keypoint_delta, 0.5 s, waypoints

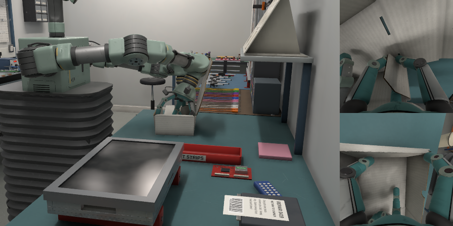R 15 355 1333, -42 86 -28, -81 -21 54, 114, tips 0 -62 146, 65 33 144, -53 31 147. L 71 387 1478, 8 99 -11, -4 11 99, 0, tips 0 6 144, 4 -8 145, -7 -6 146. Base. Camera 404, 0 24 97, 100 -1 0

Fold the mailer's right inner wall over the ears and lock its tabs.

R493511490500502523526514498t500502500i448489499m500500500 L502521500493500504494500504t500490495i487513491m515511490 B500500500
